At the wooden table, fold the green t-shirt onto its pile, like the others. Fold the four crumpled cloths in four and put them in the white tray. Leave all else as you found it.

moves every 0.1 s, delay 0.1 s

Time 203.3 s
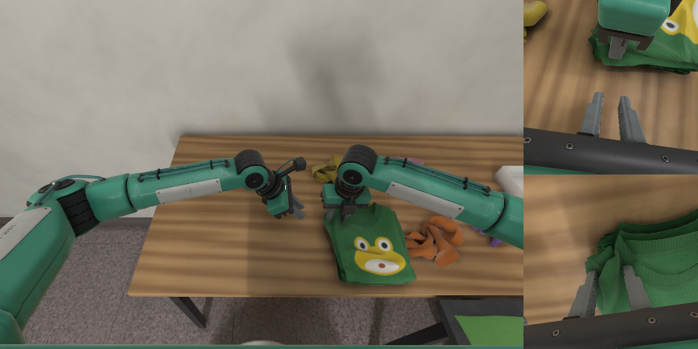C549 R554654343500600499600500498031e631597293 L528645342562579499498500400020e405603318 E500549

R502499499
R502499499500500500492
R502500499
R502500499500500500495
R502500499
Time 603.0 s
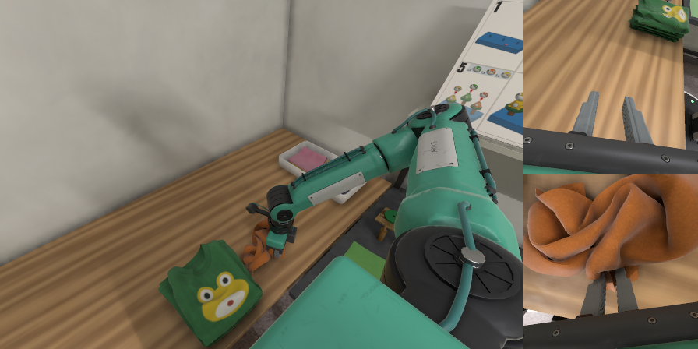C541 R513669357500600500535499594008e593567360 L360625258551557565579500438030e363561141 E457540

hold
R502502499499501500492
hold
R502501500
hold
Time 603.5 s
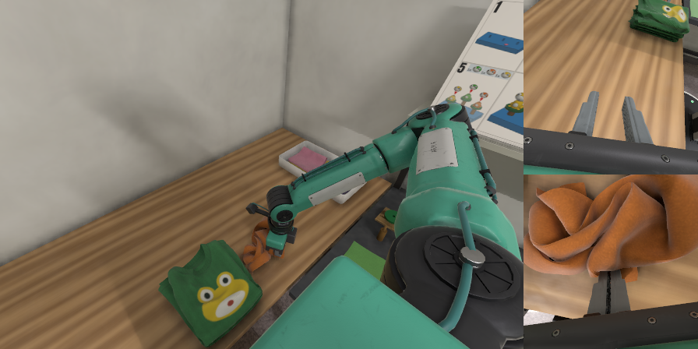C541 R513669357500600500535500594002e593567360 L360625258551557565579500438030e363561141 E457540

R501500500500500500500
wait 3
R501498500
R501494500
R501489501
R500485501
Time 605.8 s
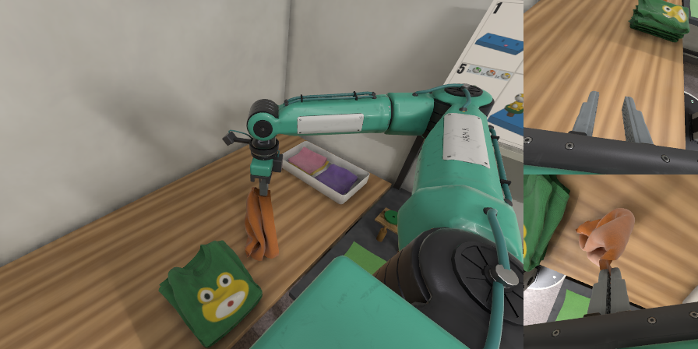C541 R501615374500600500518500598002e592554361 L360626257551557565579500438030e363561140 E457540

R484461518501495500500e480486509
R481463517500494500500
R479464517500493500500
R474464518500493500500
R470463518500493500500
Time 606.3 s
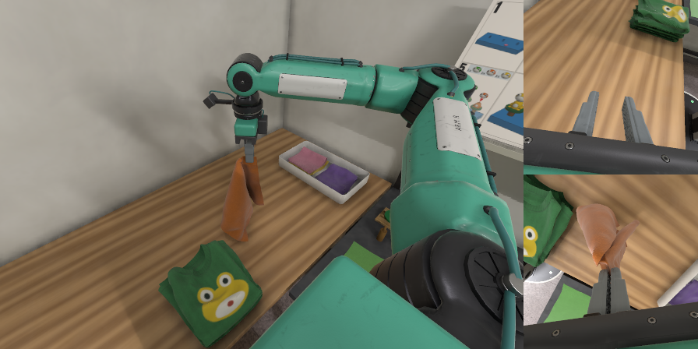C541 R491595383500600500508500600002e580547366 L360626257551557565579500438030e363561140 E457540

R467464516500493500500e461482510
R465466515501493500500e459480508
R465469512501493501500e460482506
R466473509501493501500e462484504
R469480504501493500500
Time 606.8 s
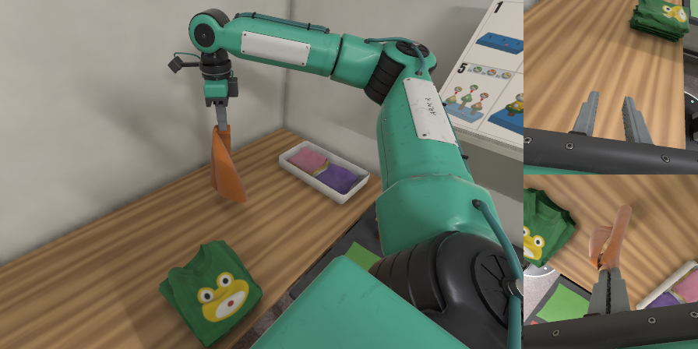C541 R473577392500600500495500600002e560537369 L360626257551557565579500438030e363561140 E457540

R472486499500492500500
R474493494500492500500
R474496489500491501500
R471498483500490501500
R467498479500490500500
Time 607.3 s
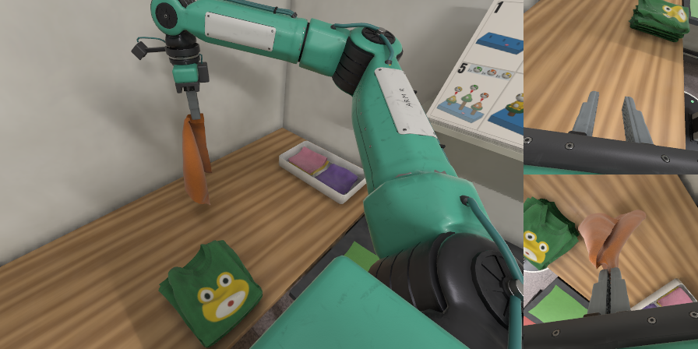C541 R458572389500600500480500598002e546535370 L360626257551557565579500438030e363561140 E457540

R464498475500491500500e466493497 L502499501501500500500
R463498473500491500500 L503499503502500499500
R464498472500490501500 L505498506502500498500
R465499472500490501500 L506497509502500498500
R468499472500490501500 L507497512502500499500
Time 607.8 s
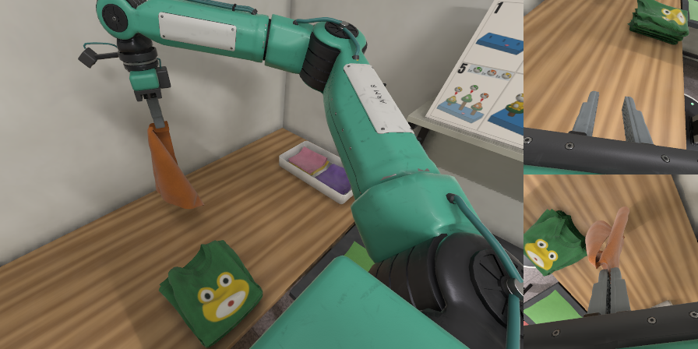C541 R438572376500600500463500593002e528532369 L362626259552554566579500438030e363561142 E457540

R471499473500491500500e468496492 L508497514502500499500
R474499473500493500500e471495491 L510496516502500499500
R476499473500494501500e473498492 L511496518502500499500
R478500471500494501500e475499492 L511496519502500498500
R479500469500495500500 L511496520502500498500
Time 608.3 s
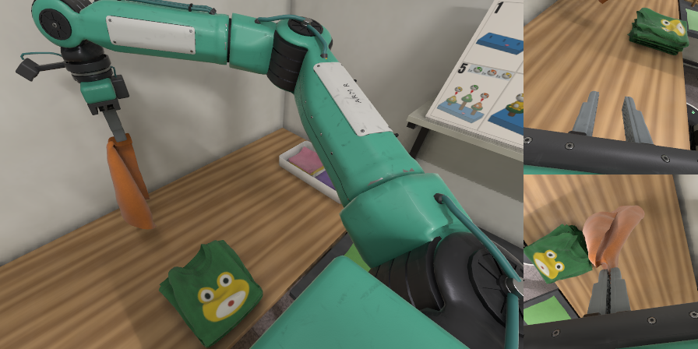C541 R423572362500600500451500587002e514530365 L366624267553551568579500438030e360562148 E457540

R480500467500495500500 L511496520502499499500e495509513
R481500467500495501500 L512496520503500499500e495513513
R482500467500494501500 L512496519503500498500e495513514
R484500468500495500500 L511496519e495511514
R486501470499495500500 L510497517502500499500e496511512
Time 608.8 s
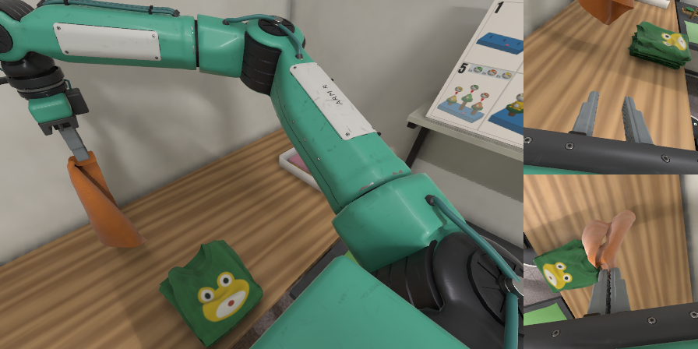C541 R412572345500600501442500582002e502529359 L371623278555546570579500438030e358566154 E457540

R488501472499495500500 L509497516502500499500e497513511
R490500476500495501500 L508497513502500498500e498513509
R493500480500495501500 L507497511502499498500
R496500486500495500500 L505498508503499499500
R498499491500495500500 L504498505503500499500
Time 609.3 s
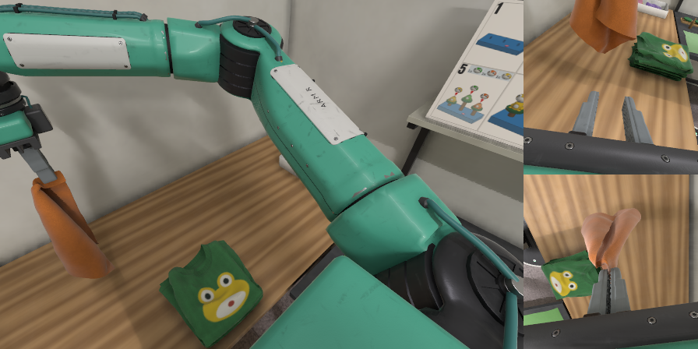C541 R406573333500600500436500576002e495529356 L375622285556542572579499439030e357571157 E457540

R499499496
hold
L502499500
hold
R502499500500499500500
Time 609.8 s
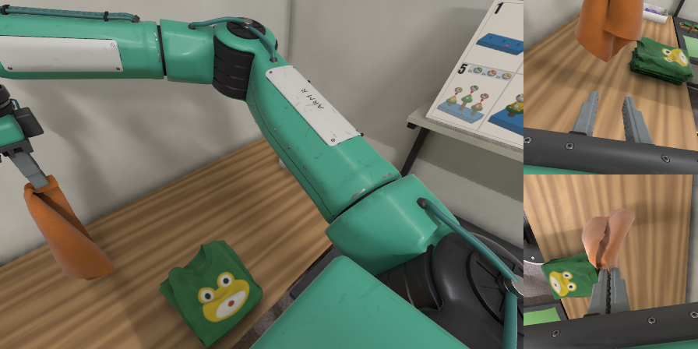C541 R405573331500600500433500574002e494529355 L376622286556540572579500439030e357572158 E457540

hold
hold
E507500
E529500
E561500
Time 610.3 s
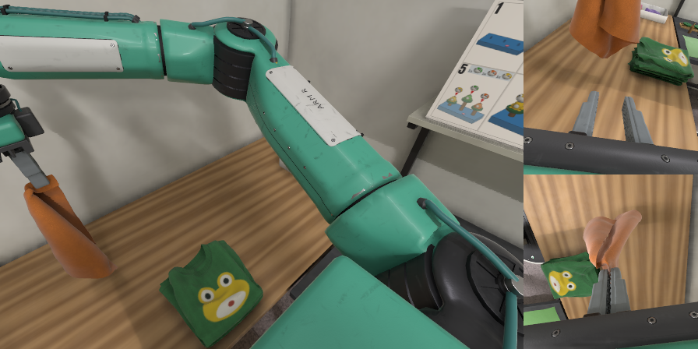C541 R406573332500600500433500574002e496529355 L376622287557540572578500438030e356572159 E458540

E594500
E615500
E618500
E603500
E571500
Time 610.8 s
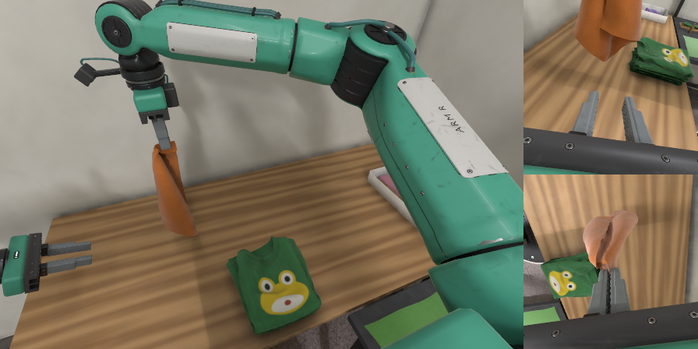C541 R467573364500600500477500597002e557529341 L420622339585540535539500408030e340572237 E486540

hold
hold
hold
hold
hold
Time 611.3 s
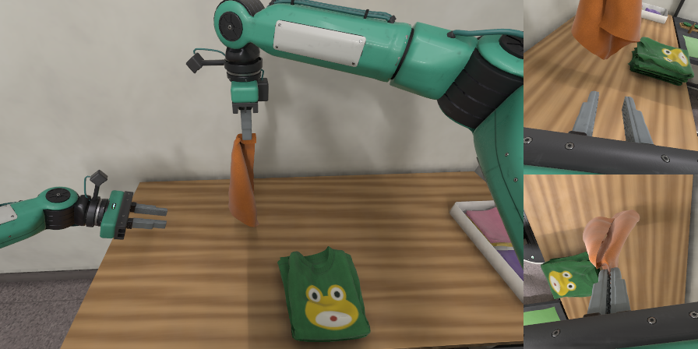C541 R493573368500600500496500600002e577529329 L442622352590540519521500402030e345572266 E497540

hold
hold
hold
hold
hold
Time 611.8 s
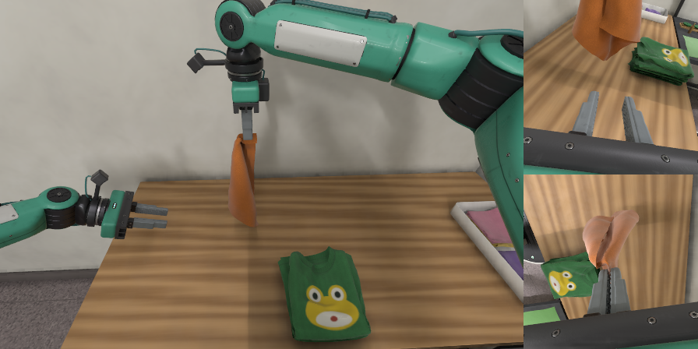C541 R493573368500600500496500600002e577529329 L442622352590540519521500402030e345572266 E497540

hold
hold
hold
hold
hold
